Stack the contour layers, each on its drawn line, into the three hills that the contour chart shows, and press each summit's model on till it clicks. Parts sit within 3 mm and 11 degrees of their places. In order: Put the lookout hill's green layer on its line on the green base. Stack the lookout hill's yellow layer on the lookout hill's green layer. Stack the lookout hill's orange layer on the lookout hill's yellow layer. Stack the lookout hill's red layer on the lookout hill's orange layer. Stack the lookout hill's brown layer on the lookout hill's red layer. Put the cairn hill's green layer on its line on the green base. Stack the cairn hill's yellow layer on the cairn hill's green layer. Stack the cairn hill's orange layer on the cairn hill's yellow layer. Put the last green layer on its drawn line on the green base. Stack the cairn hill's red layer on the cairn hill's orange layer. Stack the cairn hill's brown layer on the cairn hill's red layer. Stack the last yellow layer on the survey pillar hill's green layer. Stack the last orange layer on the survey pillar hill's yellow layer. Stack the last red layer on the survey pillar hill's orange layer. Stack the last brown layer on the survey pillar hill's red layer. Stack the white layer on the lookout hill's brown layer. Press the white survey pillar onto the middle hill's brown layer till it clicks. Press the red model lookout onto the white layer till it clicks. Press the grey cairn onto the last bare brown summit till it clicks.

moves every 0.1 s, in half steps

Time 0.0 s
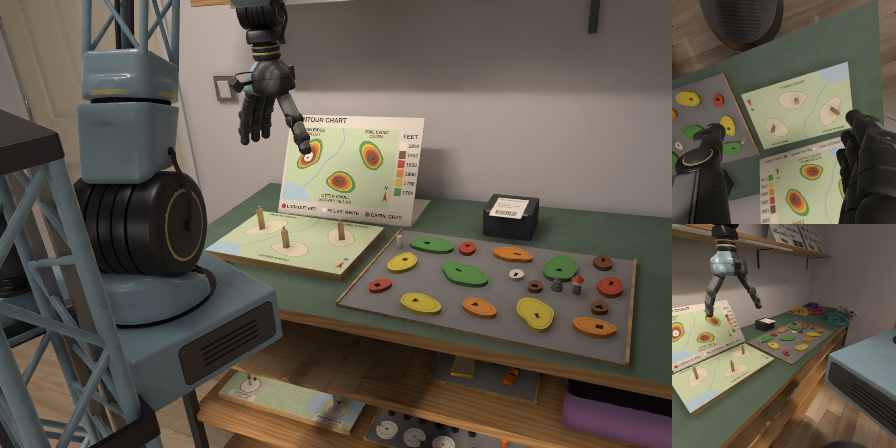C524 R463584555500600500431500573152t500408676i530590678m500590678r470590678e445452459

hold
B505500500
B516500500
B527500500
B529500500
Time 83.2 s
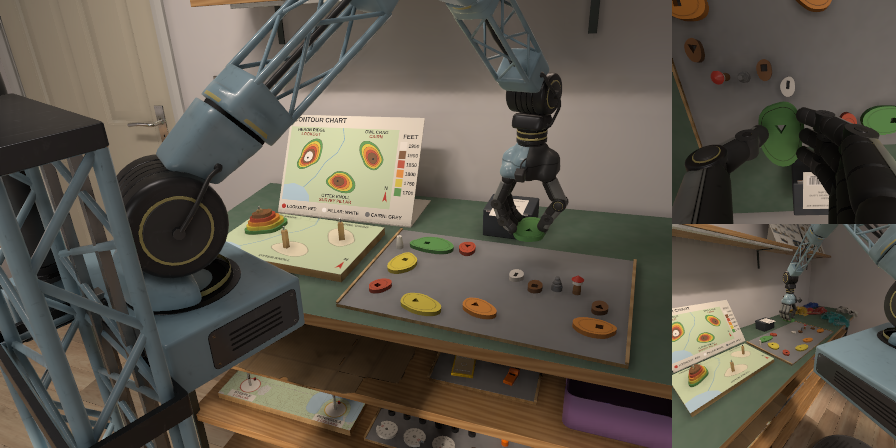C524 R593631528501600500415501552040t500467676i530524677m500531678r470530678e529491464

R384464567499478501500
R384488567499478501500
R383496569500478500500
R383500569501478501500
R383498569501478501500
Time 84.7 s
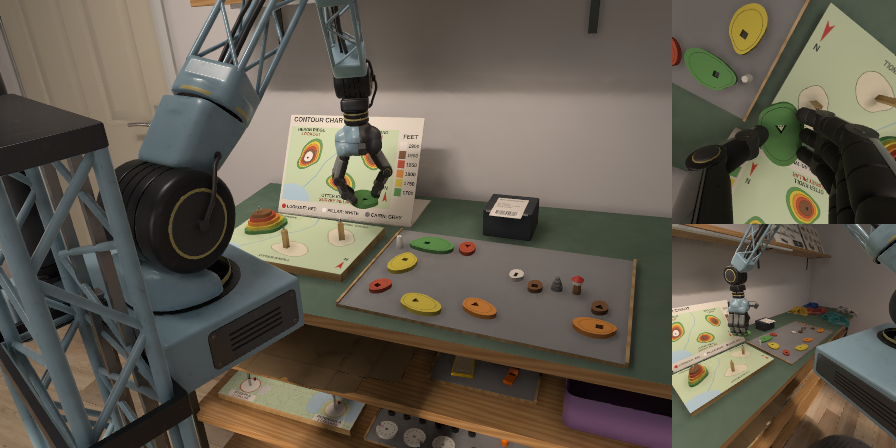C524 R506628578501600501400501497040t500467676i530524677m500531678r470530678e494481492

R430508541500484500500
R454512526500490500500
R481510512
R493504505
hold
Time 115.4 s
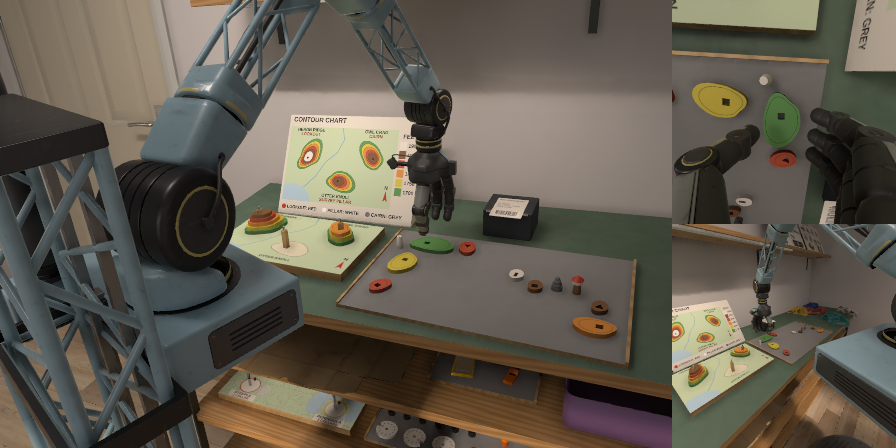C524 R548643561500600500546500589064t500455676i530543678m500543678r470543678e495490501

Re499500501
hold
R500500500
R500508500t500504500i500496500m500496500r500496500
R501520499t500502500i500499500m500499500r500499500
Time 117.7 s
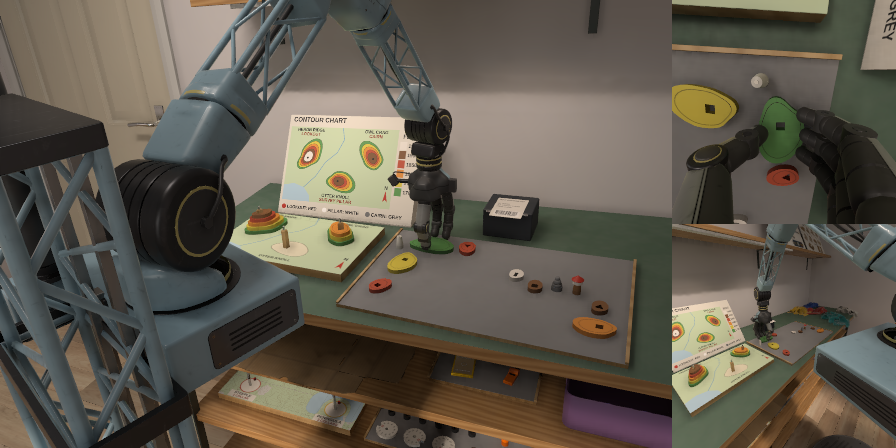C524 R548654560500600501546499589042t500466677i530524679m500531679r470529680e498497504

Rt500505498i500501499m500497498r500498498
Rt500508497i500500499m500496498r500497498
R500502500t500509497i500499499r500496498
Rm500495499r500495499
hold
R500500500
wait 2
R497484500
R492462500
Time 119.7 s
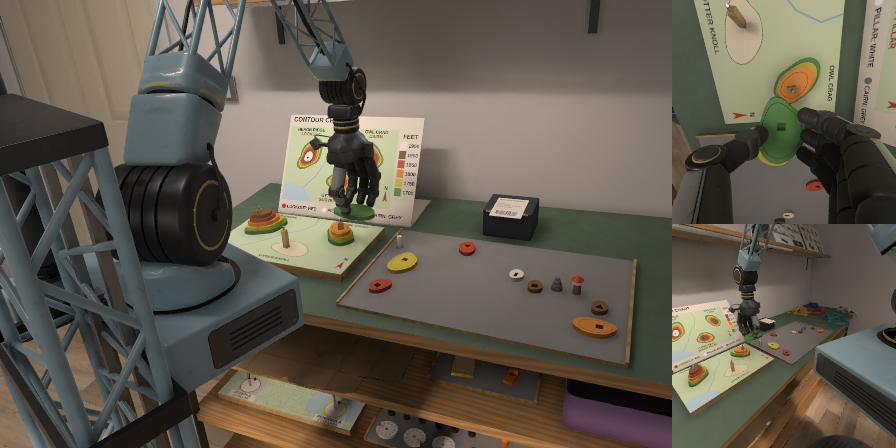C524 R499628561500600501556499583042t500467676i530526677m500533678r470530678e463471494

R377500501499508501500
R390502502499508501500
R419506502
R448512501500504500500
R477510501500502500500
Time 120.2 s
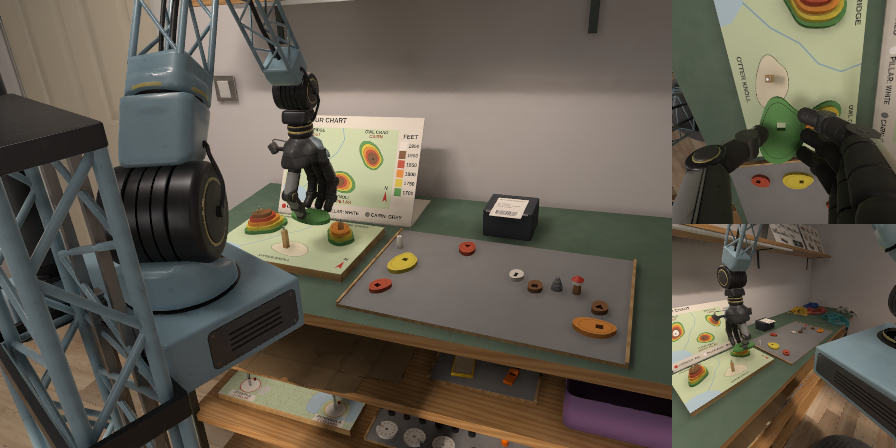C524 R475629562500600500560499580042t500467676i530526677m500533678r470530678e450469494

R493506499
hold
hold
R500498500
R493498502
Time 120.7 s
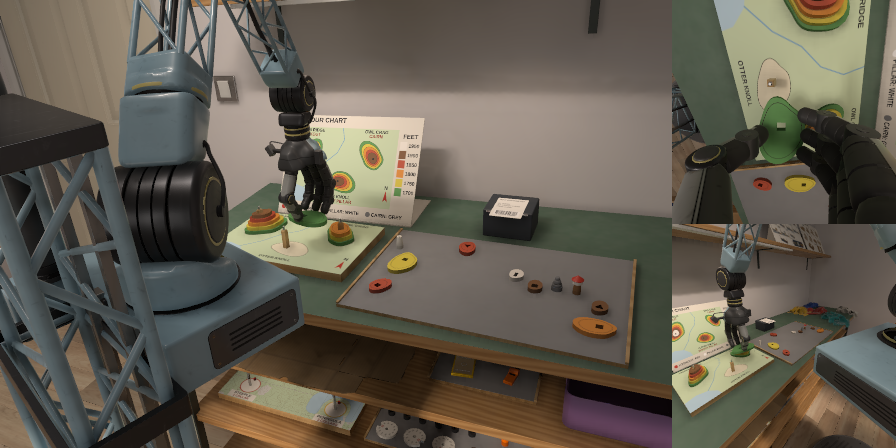C524 R473629562500600500561500580042t500467676i530526677m500533678r470530678e449469495

R482498505
R462502512
R440506518
R437514518e461510513
R448518515e467512516
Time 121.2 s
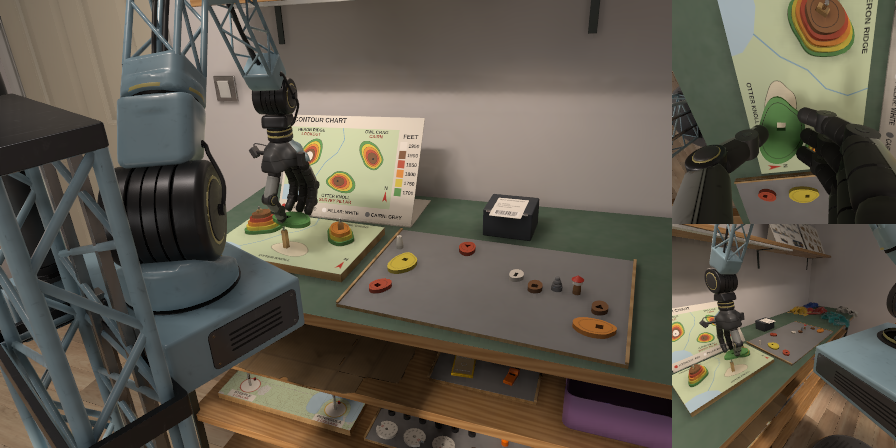C524 R462631565500600500561500580042t500467676i530526677m500533678r470530678e443470496

R471518508
R489508503501498501500
hold
hold
R500500500
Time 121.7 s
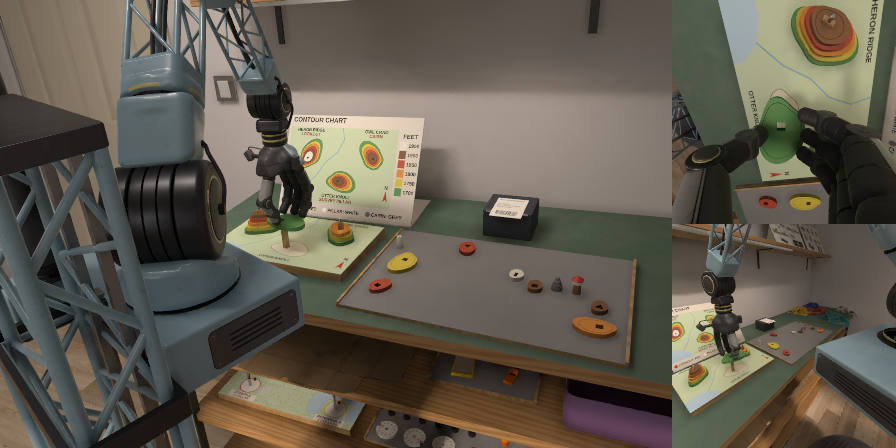C524 R459633566500600501560499580042t500467676i530526677m500533678r470530678e442472498

hold
R501502499
R501504499501502499500
R500508500
R500510500500500500500
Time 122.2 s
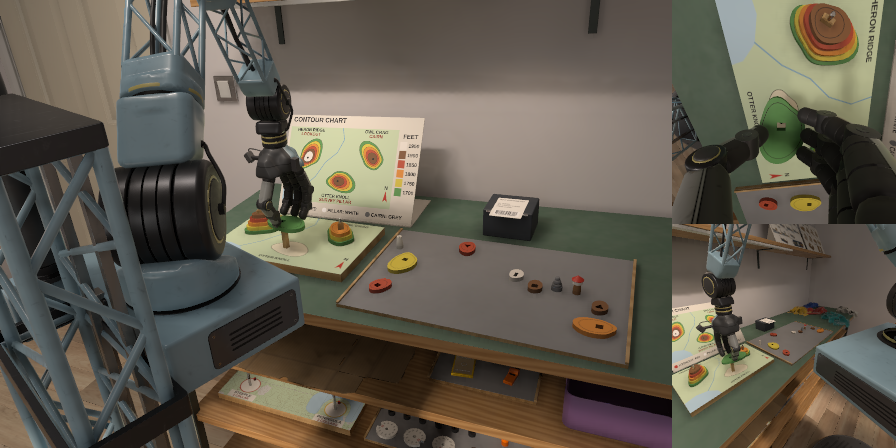C524 R459634566500600501561499580042t500467676i530526677m500533678r470530678e441472498

R500510500
R503510500
R500510500
R500510500
R500510500
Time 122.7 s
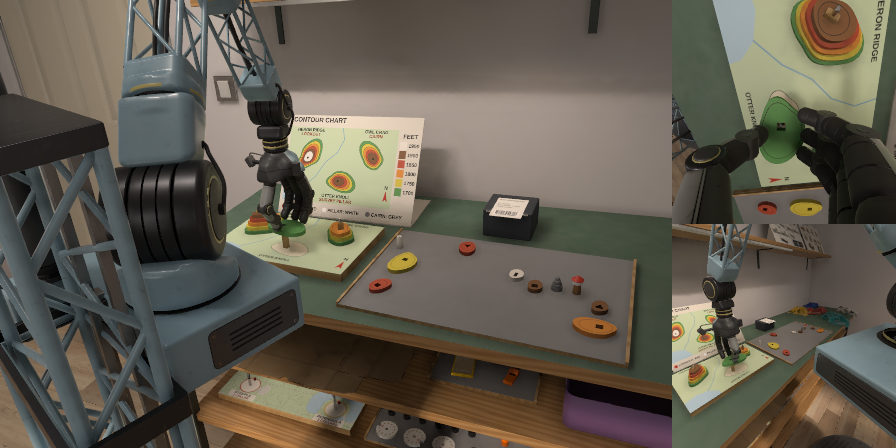C524 R459637566500600501560499580042t500467676i530526677m500533678r470530678e442474500

R500510500
R501510499
R501510499
hold
hold
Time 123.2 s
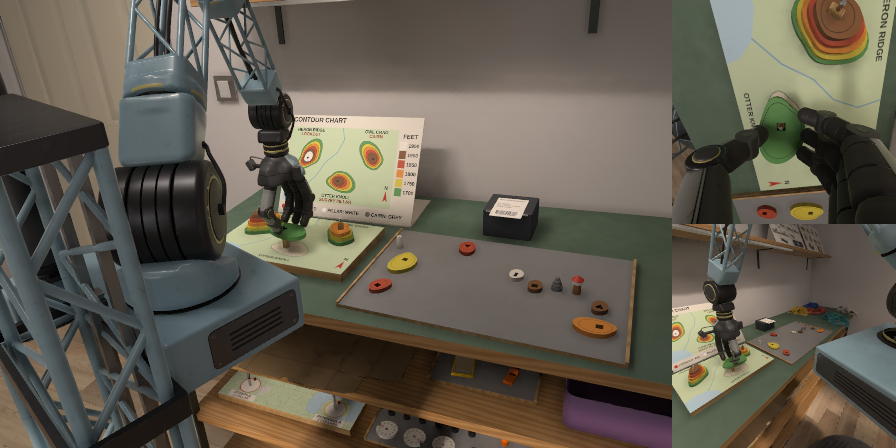C524 R459639566500600501560499580042t500467676i530526677m500533678r470530678e442475502

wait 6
R501510499
R501522499
R501536499
R501540499
R501538499
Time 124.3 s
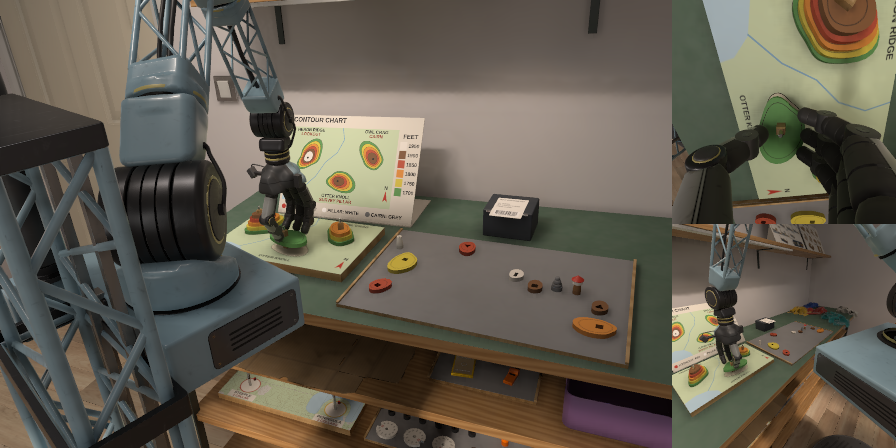C524 R459645566500600501560499580042t500467676i530526677m500533678r470530678e443478506

R501530499
R501520499
R501514499
hold
hold
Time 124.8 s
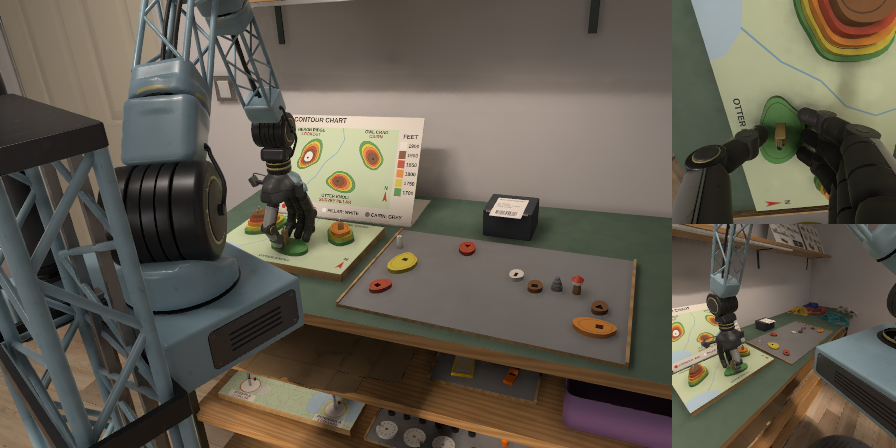C524 R459650566500600501560499580042t500467676i530526677m500532678r470530678e444481508

hold
Rt500507498i500499500m500495499r500496499
R500498497t500502499i500504500m500499499r500501499
Rt500496500i500509501m500503500r500505500
R501494499t500494500i500511501m500504500r500507500
R500482500t500493500m500504500
R500466500t500496500i500504500
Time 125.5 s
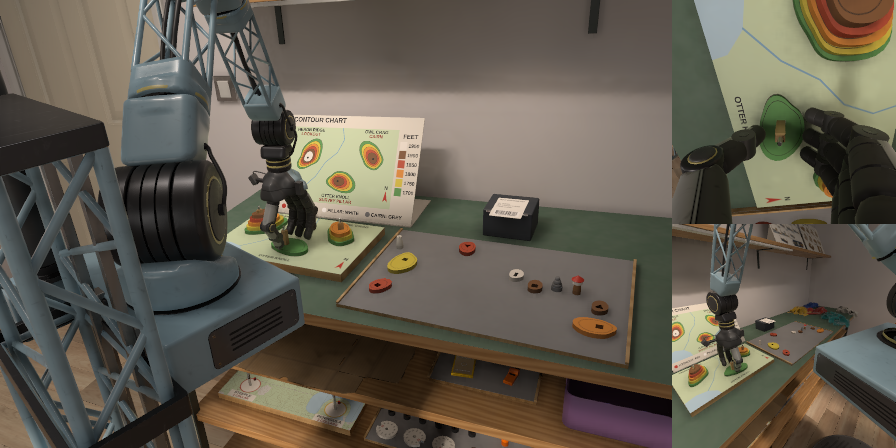C524 R460648566500600501560499580051t500462676i530536678m500536678r470536678e444480508

R500436500
R504414498500498500500
R524414498500486500500
R551436492499472499500
R586466489497458500500
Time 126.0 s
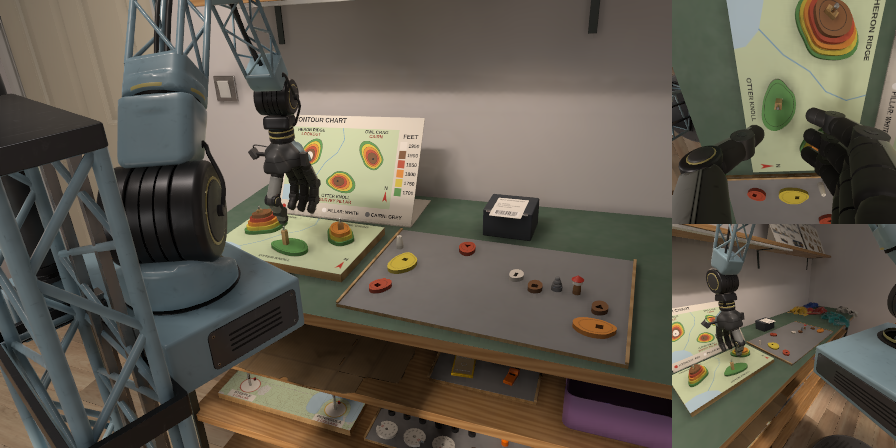C524 R466630565501600501549499587053t500461676i530537678m500537678r470537678e445470496

R608486485497448500500
R621498480499442501500
R624502480500442500500
R627502480500442500500
R628500482500442500500e586510484
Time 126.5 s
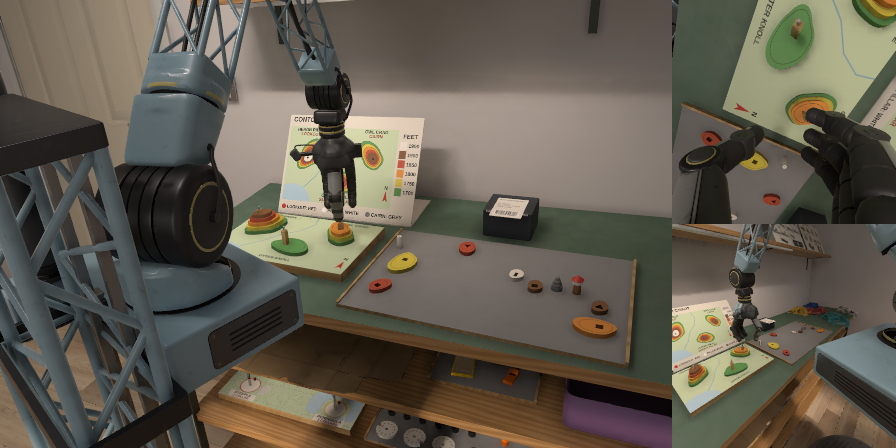C524 R497630561500600500501500600053t500461676i530537678m500537678r470537678e468471492

R631500482500440500500
R632500480500438500500
R635500480500438500500
R639500478501436499500
R642504478501434499500
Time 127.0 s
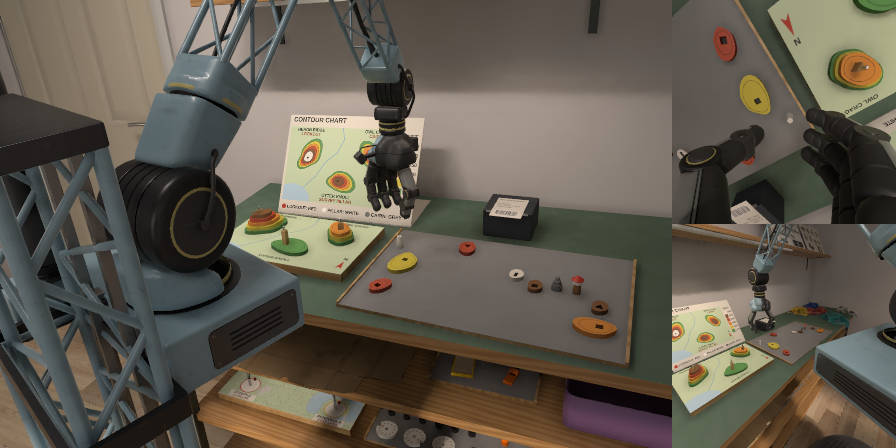C524 R531630556500600500448500586053t500461676i530537678m500537678r470537678e491475486

R642516478501434499500
R641532480500434500500
R632552480500436500500
R614558482501444499500
R583550486501458499500
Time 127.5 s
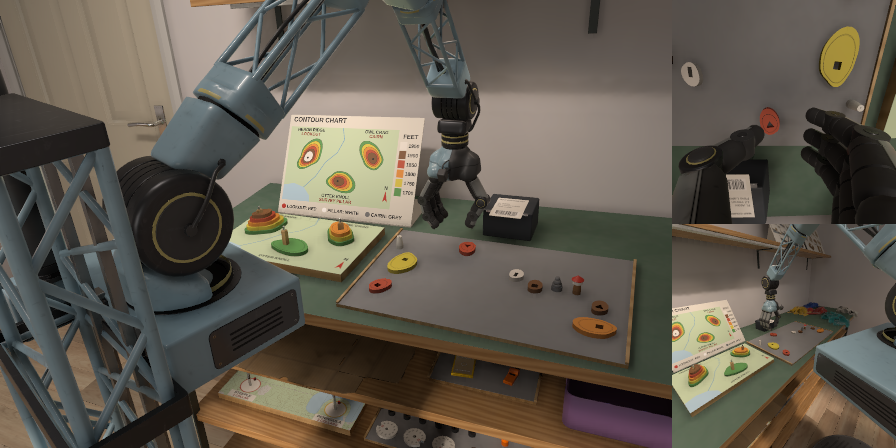C524 R563640551499600500412499547053t500461676i530537678m500537678r470537678e517490480

R549532494501474499500
R520514499501488499500
hold
hold
R499500499
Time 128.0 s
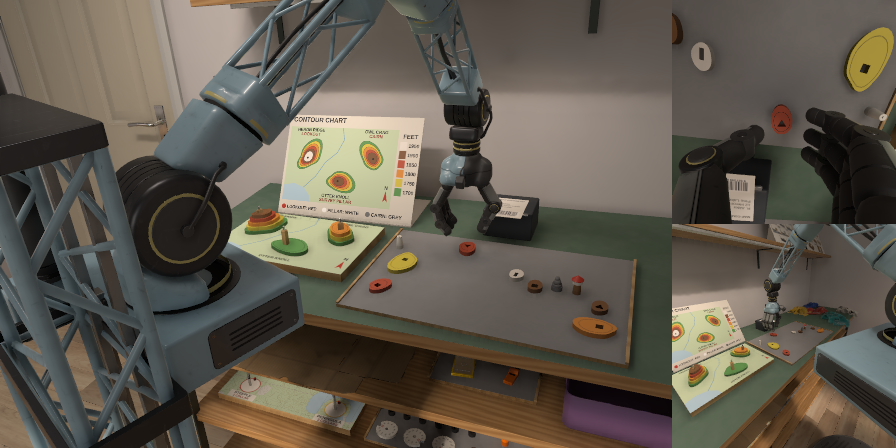C524 R568643550500600501408500539053t500461676i530537678m500537678r470537678e523494479

hold
hold
hold
R497500500
hold
hold
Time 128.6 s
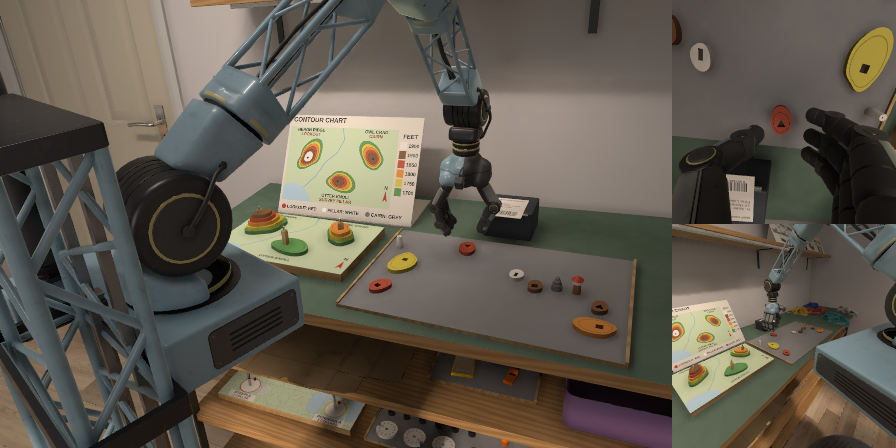C524 R567643550500600501408500539053t500461676i530537678m500537678r470537678e522494479

hold
R500512500t500502500i500498500m500497500r500497500
R500526500t500506500i500494500m500494500r500494500
R501540499t500509500i500491500m500491500r500490500
R503542500t500511500i500489500m500489500r500494500
R501536501t500504500i500495500m500495500r500494500
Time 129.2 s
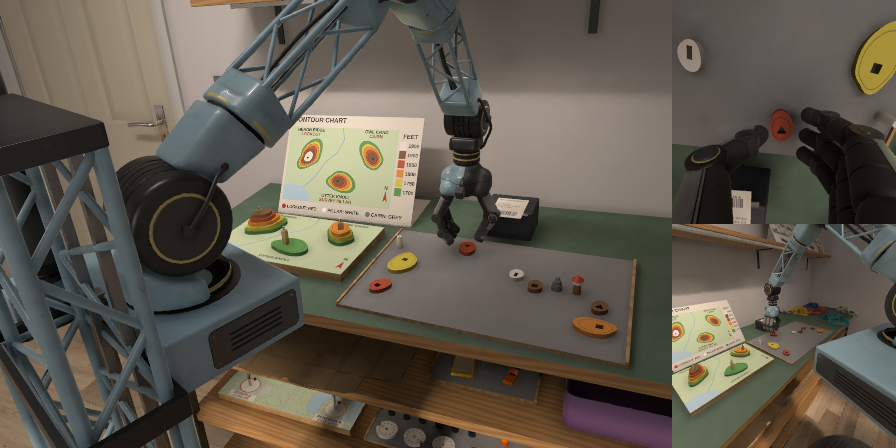C524 R568650550500600500408500539037t500468676i530529678m500529678r470529678e524498481

R499526501t500504500i500495500m500495500r500495500
R500516500t500501500i500499500m500499500r500498500
R500510500t500504499i500498499m500497499r500498499
Rt500502500i500499500m500499500r500499500
Rr500498500
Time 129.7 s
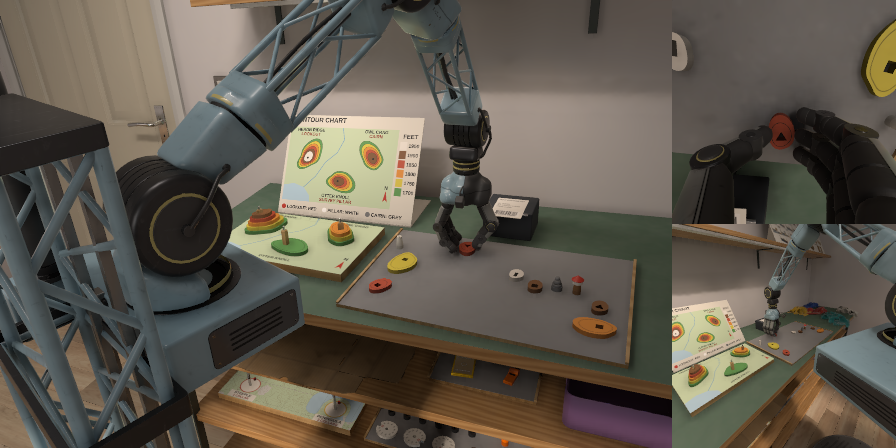C524 R568654550500600501408500539028t500473675i530524678m500524678r470525678e526501482

Rt500503500i500498500m500498500r500497500
Rt500507498i500496499m500496499r500495499
Rt500500501i500500501m500500501r500501500
Ri500501500m500501500r500502500
Rt500498501i500500501m500500501r500500501
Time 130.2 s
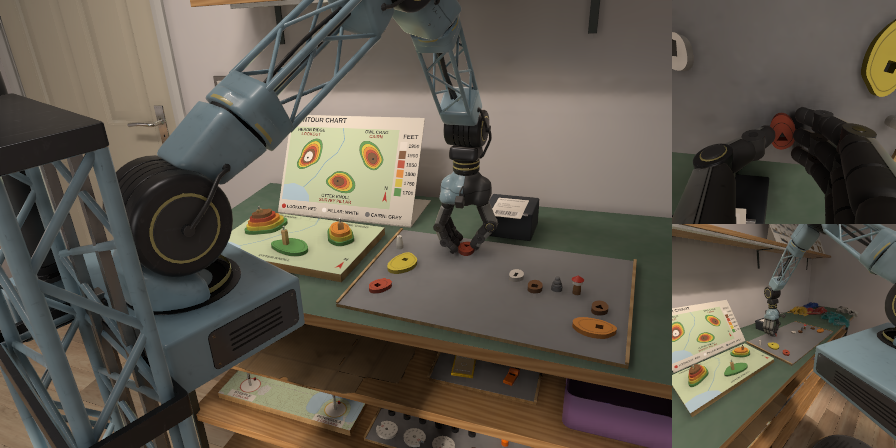C524 R568654550500600501408500539024t500475675i530523678m500523678r470523678e526501482

Rt500503500i500496500m500495500r500496500
Rt500505500i500495500
Ri500494500m500494500r500495500
Rt500505500i500495500m500494499r500495500
Rt500505500i500495500m500494500r500495500
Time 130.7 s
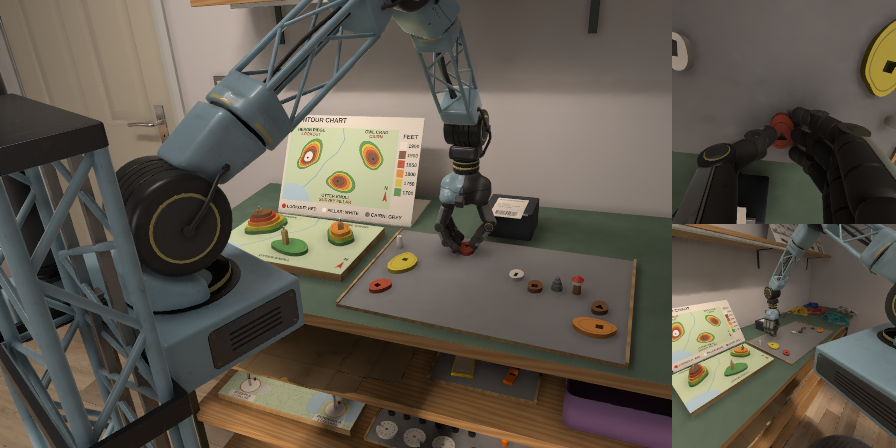C524 R567654550500600501408500539016t500479676i530517678m500518678r470518678e525501482

R501504499t500505500i500495500m500494500r500495500
Rt500499500i500495500m500499500r500495500
R501504499t500500499i500495500m500499499r500495500
Ri500494500r500495500
R500502500t500502499i500499499m500498499r500499499
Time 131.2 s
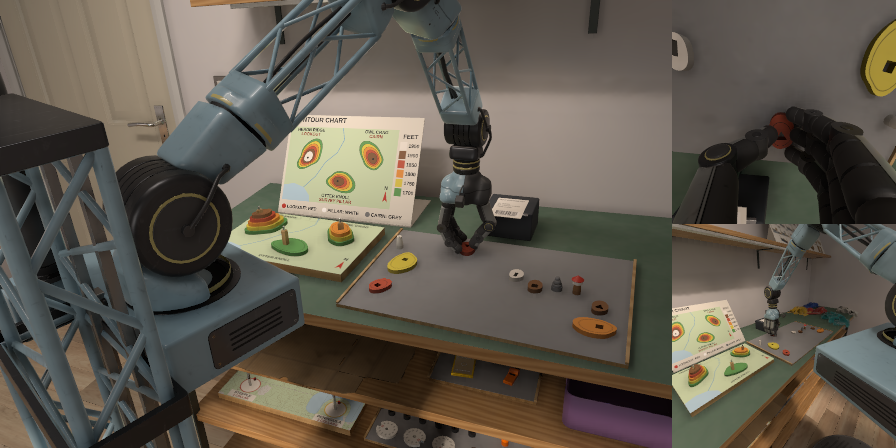C524 R568654550500600501408500539015t500479676i530510678m500518679r470512679e526501482

Rt500505499i500500499m500496499r500498499
Rt500508498i500499499m500495499r500497498
Rt500509497i500498499m500494498r500496498
R499502499t500509497
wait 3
R497484500
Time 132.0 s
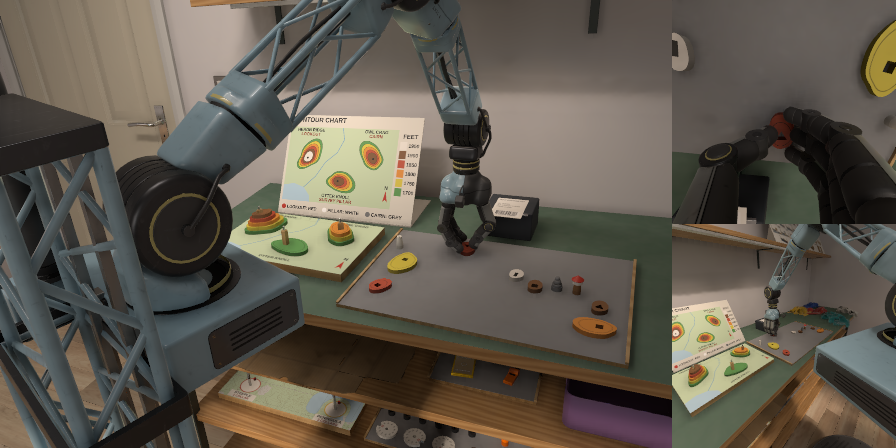C524 R568654550500600501408500539015t500480676i530508677m500518679r470512678e525501482

R493464502500506500500
R480432507501522499500
R462410512500542500500
R441400520500560500500
R427408523497574500500
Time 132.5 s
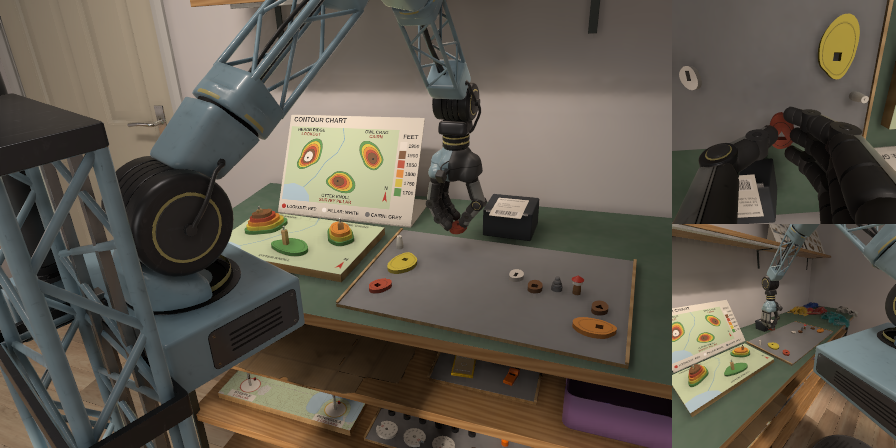C524 R561637552501600501421500561015t500480676i530508677m500518679r470513678e515488481

R416436526499582501500
R415466528499582501500
R415488528499582501500
R415496528499582501500
R413500526499582501500
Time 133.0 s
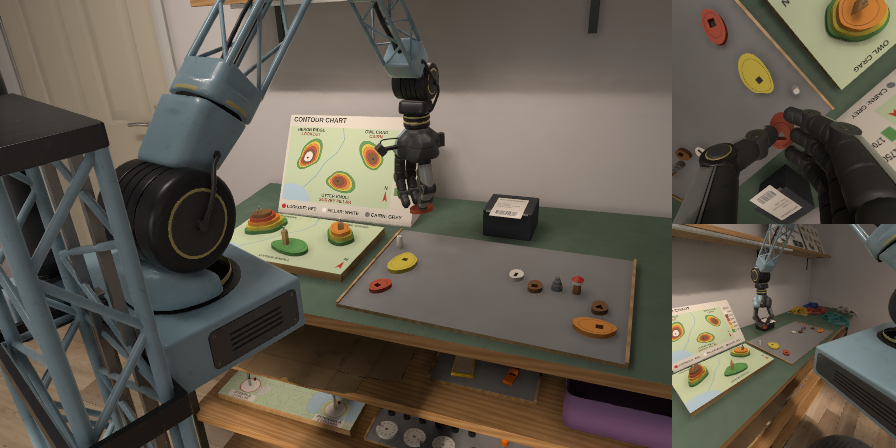C524 R539628559500600500481500598015t500480676i530508677m500518679r470513678e494479488

R413500526499582501500
R415498528500582500500
R415498528500582500500
R416500526500582500500
R416500526500582500500
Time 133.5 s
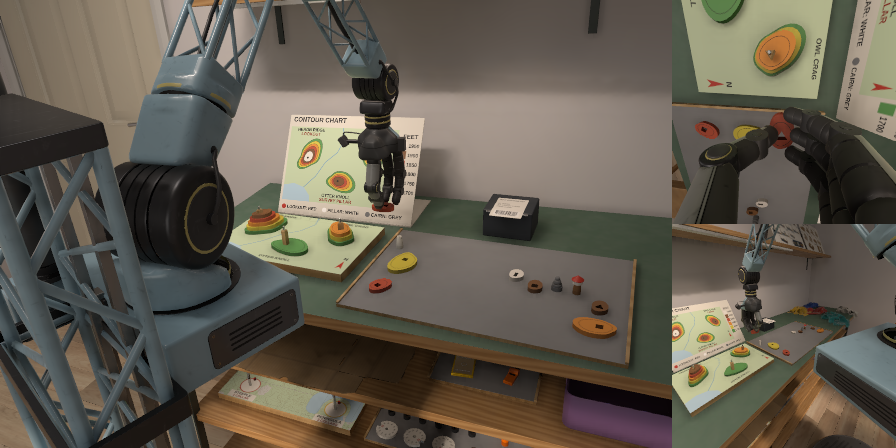C524 R518628566500600500551500586015t500480676i530508677m500518679r470513678e475476497

R413500526500582500500e411500529
R413502526500582500500e411502529
R419512526500578500500
R430522523499574499500
R448528515500556500500
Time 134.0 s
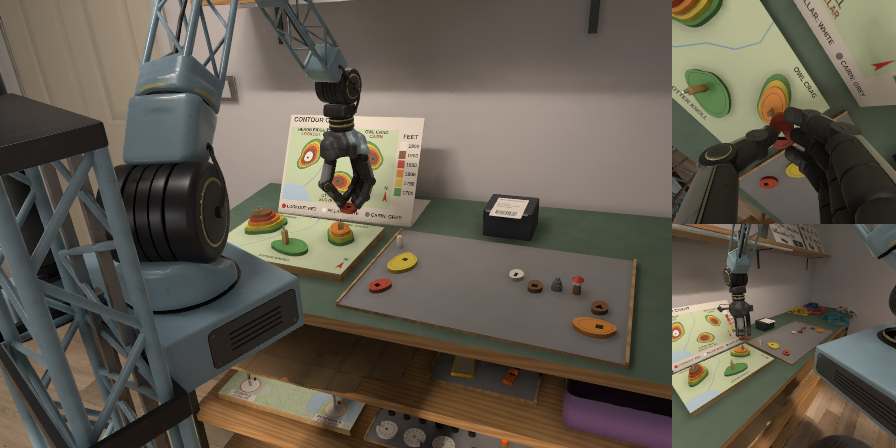C524 R497630572500600500595500533015t500480676i530508677m500518679r470513678e455478504

R465526511500538500500
R486516503500518500500
hold
hold
hold
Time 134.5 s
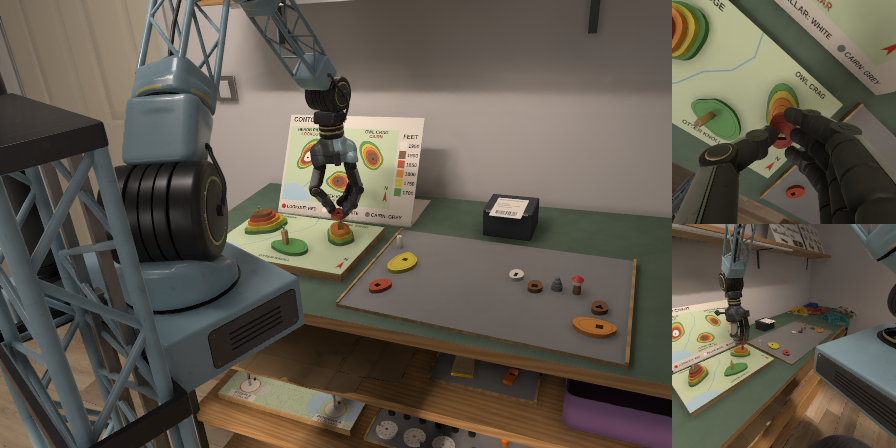C524 R493634574500600500599500516015t500480676i530508677m500518679r470513678e450480507

hold
hold
R500500500
R500502500503502500500
R501506499
R501508499
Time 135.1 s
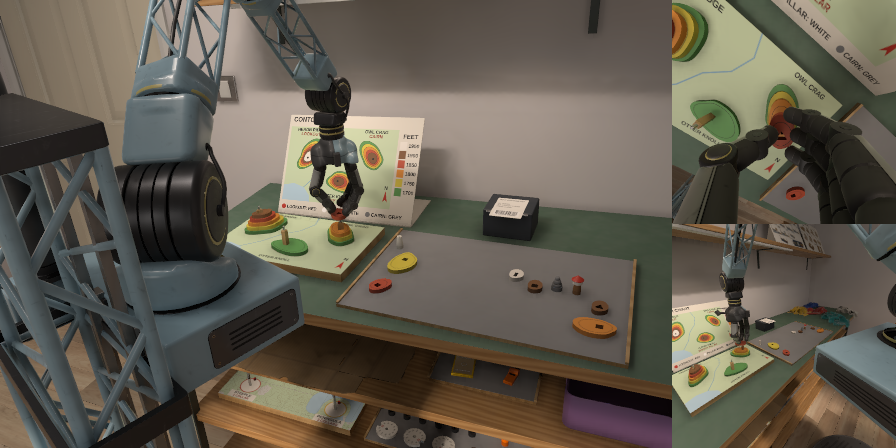C524 R493634574500600501599500515015t500480676i530508677m500518679r470513678e451480507

R500510500
R500510500
R500510500
R500510500
R500510500
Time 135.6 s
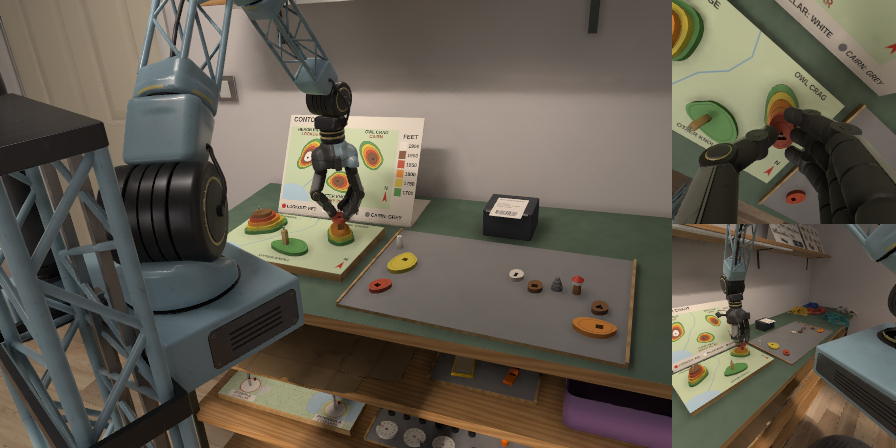C524 R493637574500600501599500515015t500480676i530508677m500518679r470513678e451481508

R500510500
R501510499
R501512499
R500512500
R500510500
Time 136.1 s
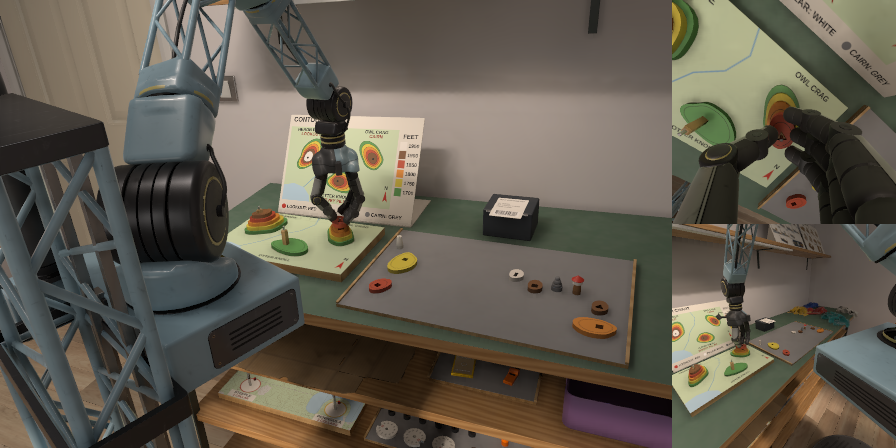C524 R493640574500600501599500515015t500480676i530508677m500518679r470513678e452483510

R500508500
R501510499
R501510499
R500510500
R500510500
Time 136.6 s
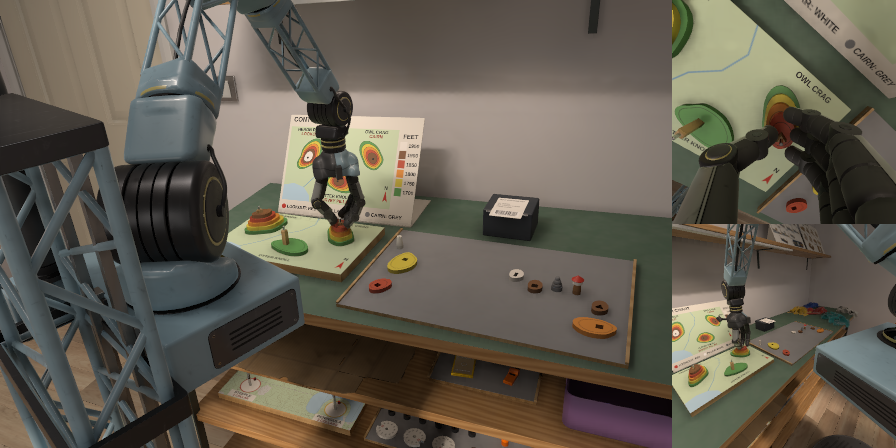C524 R493642574500600501599500515015t500480676i530508677m500518679r470513678e453484511

hold
R500500500
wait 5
R501500499
R501498499t500505498i500504501m500497499r500500499
Rt500496499i500513501m500504499r500509500
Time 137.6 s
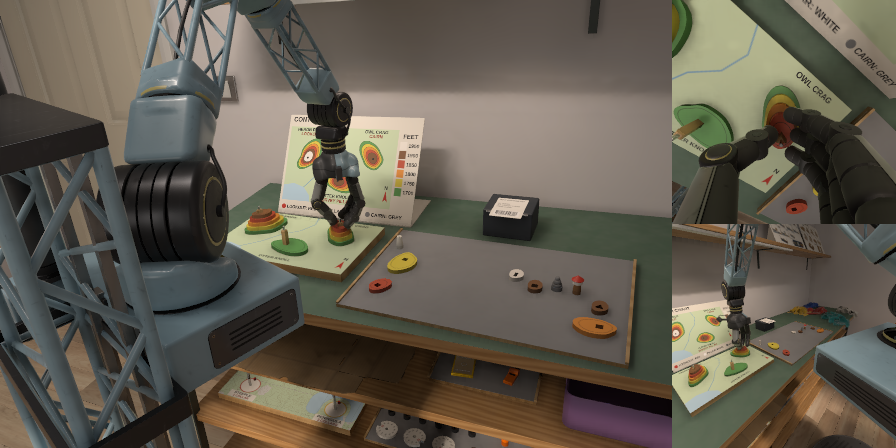C524 R493642574500600501599500515015t500480676i530508677m500518679r470513678e453484511

R500494500t500490499i500518501m500510499r500510499
R500482500t500488500i500517500m500511499r500515500
R501466499i500511500m500508500
R512446490501508499500t500495501
R527436479500518500500
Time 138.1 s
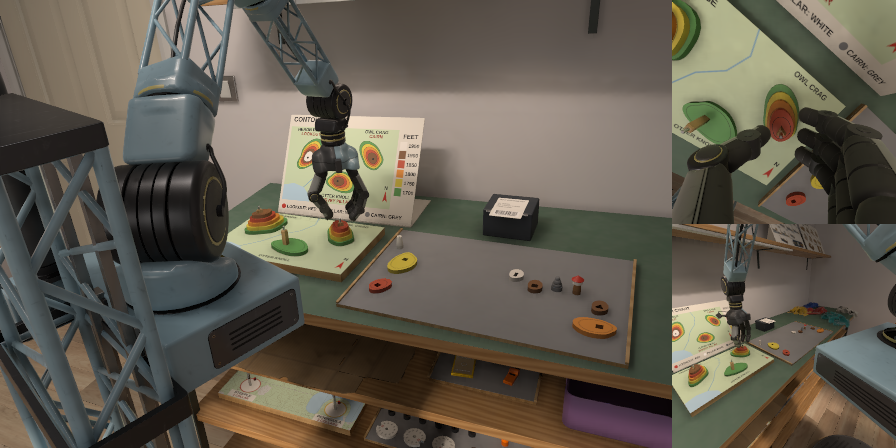C524 R494636573501600502599499513036t500469676i530528678m500529678r470528678e452481507

R556450456500534500500
R585476437500550500500
R605496418499560501500
R616500411499564501500
R620500407499564501500
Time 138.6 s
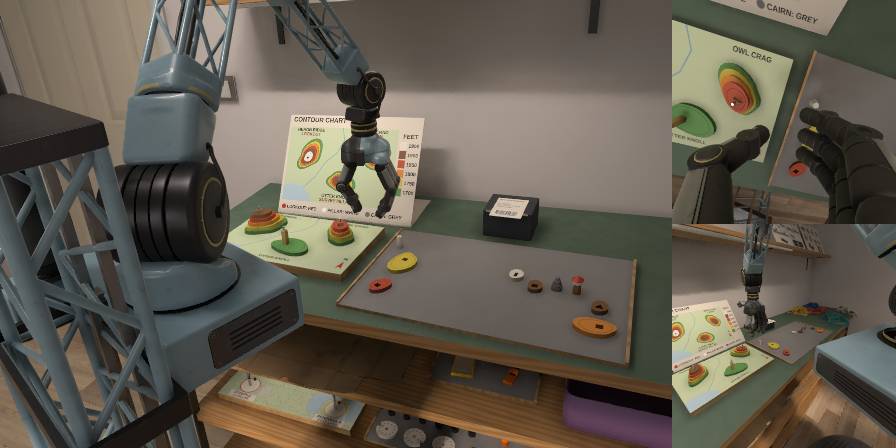C524 R515630557500600501596500471037t500468676i530529678m500529678r470529678e458476501

R620500407499566499500
R620500407499566499500
R621500407499566499500e548514501
R622500405500566500500e552518502
R621500407500564500500
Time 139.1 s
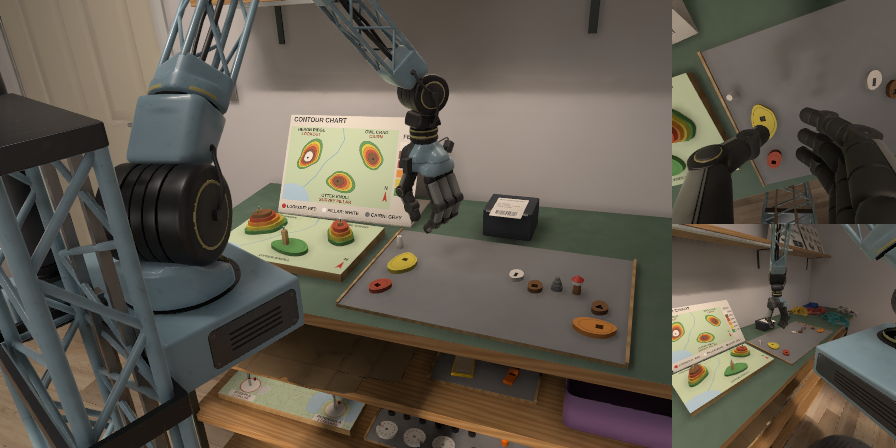C524 R546630534501600501564500423037t500468676i530529678m500529678r470529678e471478500

R620500407500564500500
R621500407499564499500
R622500408499566499500
R621500407500566500500
R620500407500566500500
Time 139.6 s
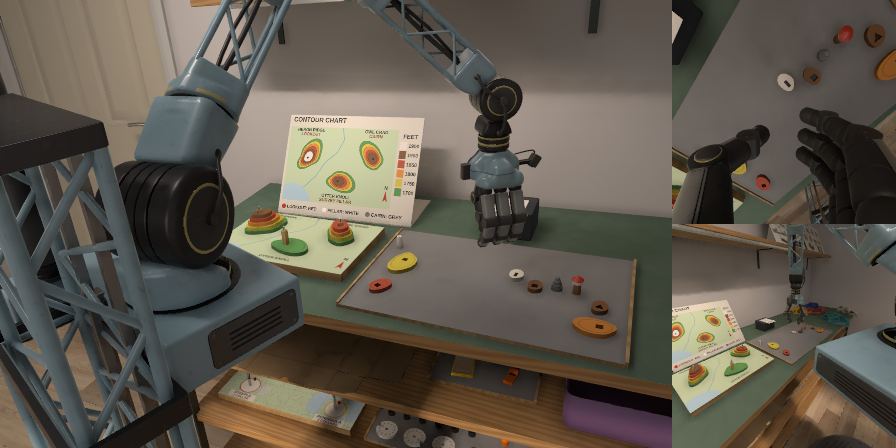C524 R576630511500600500512500401037t500468676i530529678m500529678r470529678e489486500

R622502405499564499500
R619514408499564499500e582560499
R618528410500564497500e589572497
R612548413501564499500e593580493
R603560421501560499500
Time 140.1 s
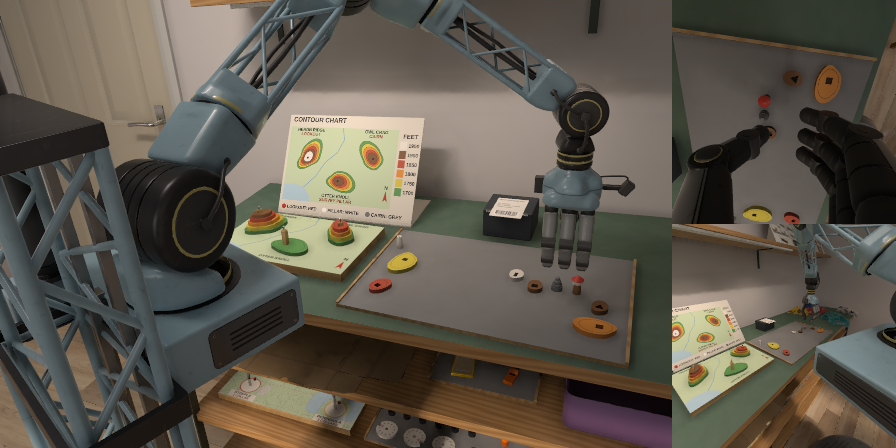C524 R606635487500600500456500410037t500468676i530529678m500529678r470529678e511502499

R575554441500544497500
R548536463500528497500
R519514485500514497500
R507504495
hold
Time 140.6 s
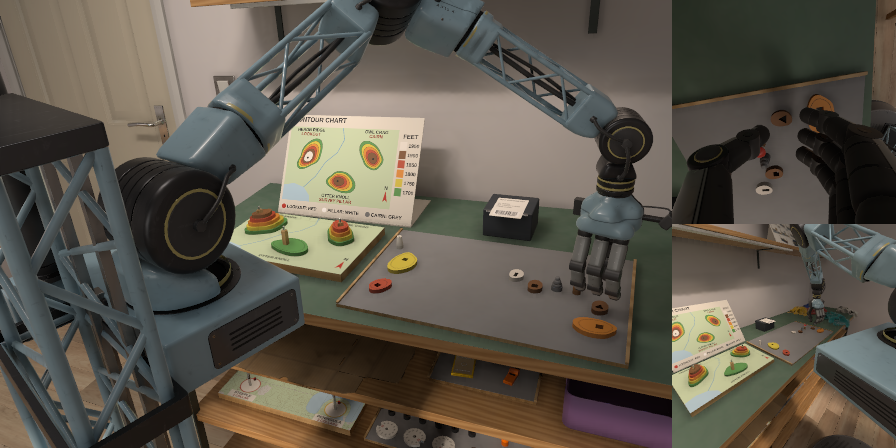C524 R618643479500600500436500423037t500468676i530529678m500529678r470529678e522512497

R499500501
hold
R500508500t500504499i500498500m500497500r500497500
R500520500t500505499i500496500m500496500r500496500
R500534500500498500500t500501499i500501500m500501500r500501500
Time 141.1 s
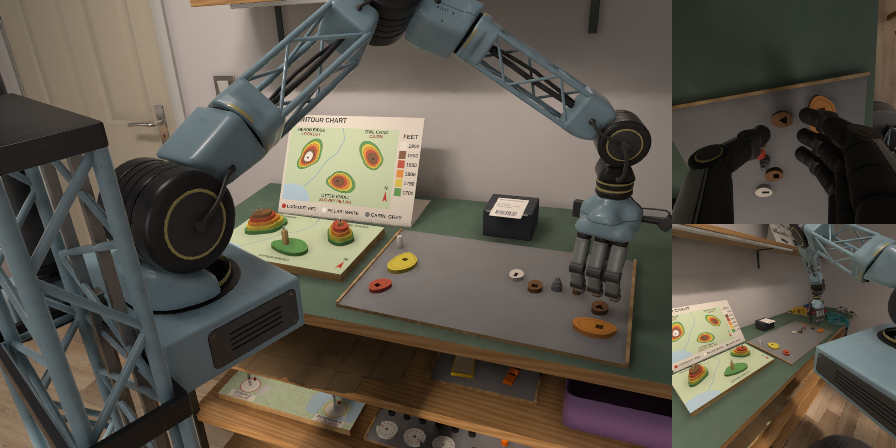C524 R618645479500600500436500423033t500470676i530527678m500527678r470527678e522513497

R501540501t500504499i500499500m500499500r500499500
R501540501t500501500
R500532500t500500501i500500501m500500501r500499500
R500522497t500503500i500499500m500499500r500498500
R499512499t500506498i500497499m500497499r500497499
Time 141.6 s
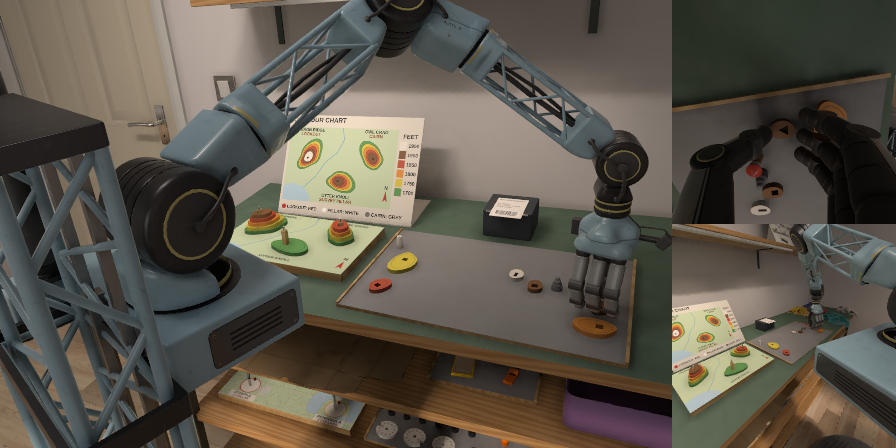C524 R618653479500600500437500423031t500472676i530527678m500527678r470526678e525518497

R500508500t500501500i500499500m500498500r500499500
Rm500499500
Rt500501500i500499500m500499500r500499500
Rt500504499i500497499m500498499r500498499
hold
